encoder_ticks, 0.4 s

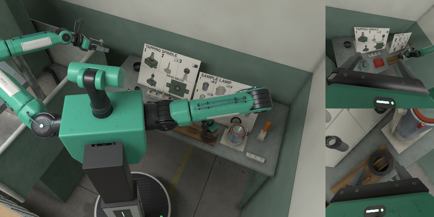R joints 10 102 -72 128 -152 44 126, 245 -547 910, 14 -24 -96, -86 -51 0, 85. L joints 126 44 -117 113 135 -28 173, 563 42 1346, 23 -78 -58, -85 -45 27, 110. Torso joints 793. Base. Camera -562 -188 2283, 59 -5 -81, -9 -100 -1
2163,3207,1224,3509,315,2552,3487,85,3483,2554,719,3338,3580,1727,4013,110,793,0,0,2048

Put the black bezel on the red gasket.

2162,3201,1222,3502,312,2551,3485,85,3483,2554,718,3338,3580,1727,4013,110,793,0,0,2048
